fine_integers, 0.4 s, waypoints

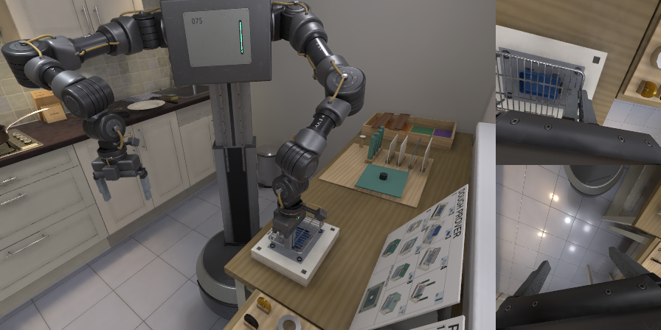R 490 -258 1003, 0 0 -100, 0 100 0, 110. L 520 203 833, 0 1 -100, 81 -59 0, 5. Base. Camera 1103 129 1413, -88 -5 -47, -3 100 -6
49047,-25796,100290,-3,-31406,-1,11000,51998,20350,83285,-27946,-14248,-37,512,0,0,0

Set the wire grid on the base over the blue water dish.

49007,-25865,100256,-3,-31408,-4,11000,51792,20544,81685,-27857,-14296,-38,0,-1,0,-2
